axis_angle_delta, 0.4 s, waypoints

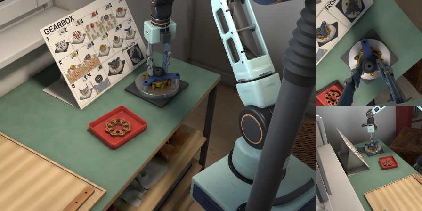R 581 -111 95, 1 1 -100, -19 -98 -1, 47. Base. Camera -346 660 903, 59 -50 -63, -62 -78 4

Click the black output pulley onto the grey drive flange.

position: 0.0 0.0 0.2; gripper: 3.7
base: 0.0 0.0 0.0
